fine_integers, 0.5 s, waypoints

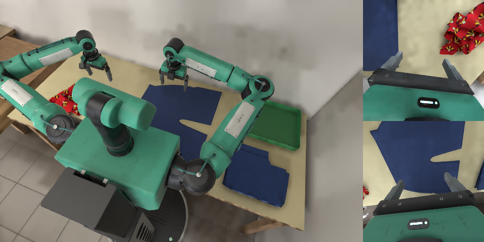R 501 0 277, 0 0 -100, 0 -100 0, 110. L 450 397 242, 0 0 -100, 0 100 0, 110. Base. Camera -143 -245 1006, 53 16 -84, 34 -94 4
50137,35,27743,31400,-18,-35,11000,44990,39743,24217,9,-31392,31,11000,0,0,0

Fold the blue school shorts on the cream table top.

51129,-750,26865,31371,-972,-49,7000,45791,39084,23413,-948,-31371,48,7000,7,10,-1
